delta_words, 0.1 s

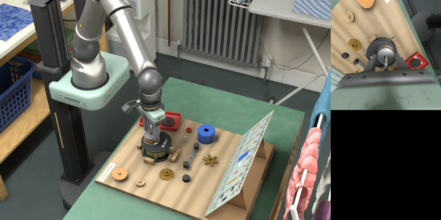R -57 1079 1140, 0 100 0, -56 -1 83, 51. Camera 1190, -1 65 76, 100 1 0

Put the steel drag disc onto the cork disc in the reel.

R down 7 open 12
